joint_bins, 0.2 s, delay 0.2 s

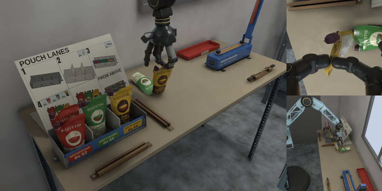R joints 15 40 3 97 -2 50 9, 707 -139 167, -13 4 -99, 93 -34 -13, 0, tips 0 -18 160, 30 94 176, 0 5 157, -30 98 176. Torso joints 580. Base. Camera 197 632 642, 52 -64 -56, -78 -63 0

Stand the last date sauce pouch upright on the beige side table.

128 129 128 128 128 127 128 0 128 128 128 128 128 128 128 128 128 128 128 128 128 128 128 128
